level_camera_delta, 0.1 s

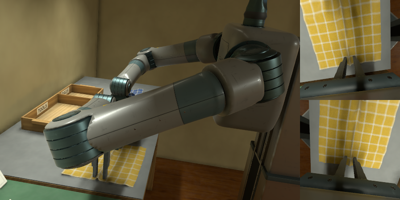R -82 591 1054, 0 100 0, -99 0 15, 24. L -116 591 836, 0 100 0, 99 0 -16, 24. Base. Camera 604, 3 34 94, 99 -10 0

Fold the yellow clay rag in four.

R497502501500500500495 L497503500500500500495 B500500500
